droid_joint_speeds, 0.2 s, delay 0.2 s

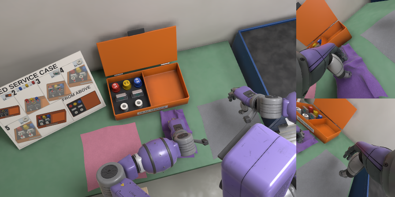R joints 121 77 -116 139 46 -63 72, 400 -237 143, 2 0 -100, 100 4 2, 47, tips 15 16 124, 24 78 125, 7 78 125, -10 40 66. L joints 79 30 -94 118 22 -80 84, 416 6 15, 1 0 -100, -98 18 -1, 43, tips 14 -18 124, 21 -75 125, 5 -77 125, -12 -73 122. Torso joints 493. Base. Camera 69 255 1300, 39 -13 -91, -38 -93 -3

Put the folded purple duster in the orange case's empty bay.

[0.00, 0.00, 0.00, 0.00, 0.00, 0.00, 0.00, 0.51, 0.000, 0.000, 0.000, 0.000, 0.000, 0.000, 0.000, 0.000, 0.000, 0.000, 0.000, 0.000, 0.00, 0.00, 0.00, 0.00, 0.00, 0.00, 0.00, 0.72, 0.002, -0.008, -0.005, 0.000, 0.008, -0.002, 0.002, 0.010, -0.003, 0.000, 0.019, 0.000, 0.000, 0.000, 0.000, 0.00]
